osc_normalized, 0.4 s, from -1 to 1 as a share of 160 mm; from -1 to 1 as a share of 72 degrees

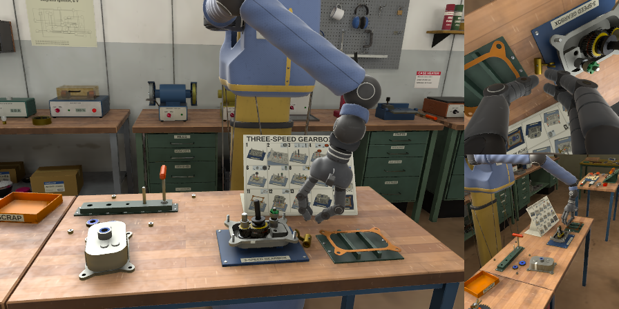R 792 23 95, -10 -22 -97, -41 -88 24, 8, tips 0 -16 175, 15 14 177, -15 14 177. Base. Camera 1659 -272 552, -95 6 -31, 6 100 2

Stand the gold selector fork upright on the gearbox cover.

[0.007, 0.000, -0.157, -0.004, 0.001, 0.052, 0.81, 0.000, -0.021, 0.010, 0.000, 0.019, 0.006, 0.000, 0.018, 0.007, 0.000, 0.000, 0.000]
